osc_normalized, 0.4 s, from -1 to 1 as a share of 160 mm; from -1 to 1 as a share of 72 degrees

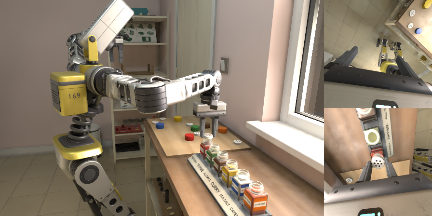R 304 -469 123, 0 0 -100, -92 39 0, 35. L 280 259 360, 0 0 -100, 0 -100 0, 110. Base. Camera -340 -1083 452, 56 79 -25, 82 -58 0

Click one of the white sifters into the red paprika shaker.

[0.000, -0.001, -0.056, 0.000, 0.000, 0.000, 0.54, 0.000, 0.000, 0.000, 0.000, 0.000, 0.000, -1.00, 0.000, 0.000, 0.000]
